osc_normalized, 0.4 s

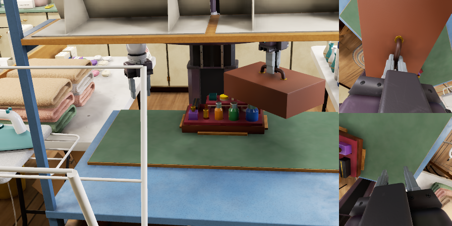R 468 -218 158, 0 0 -100, 52 -86 0, 45. L 451 255 245, 0 0 -100, 70 -71 0, 13. Base. Camera 1955 171 750, -90 -17 -40, -16 98 -6

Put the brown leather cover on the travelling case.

[0.000, 0.000, 0.000, 0.000, 0.000, 0.000, 0.04, -0.117, -0.363, 0.002, 0.006, 0.005, 0.433, 1.00, 0.000, 0.000, 0.000]
